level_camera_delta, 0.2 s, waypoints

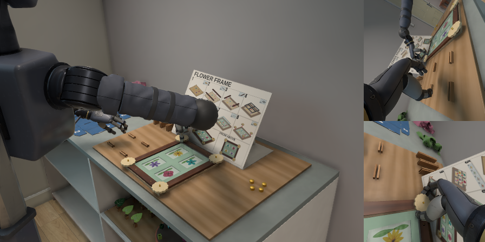R -36 698 1264, 0 100 0, -12 0 99, 51, tips 16 12 124, 24 77 125, 6 80 125, -11 42 56, -22 42 51. L -309 672 1285, 50 82 28, -84 38 39, 48, tips 15 -15 124, 23 -78 125, 6 -79 125, -10 -40 66, -21 -39 60. Base. Camera 748, -2 44 90, 100 5 0

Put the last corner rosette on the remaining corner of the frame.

R500505500500500500485t500506500i500496500m500497500r500500500l501499500 L500500500500500500501t501501500i500499500m500500500r500500500l500500500 B500500500
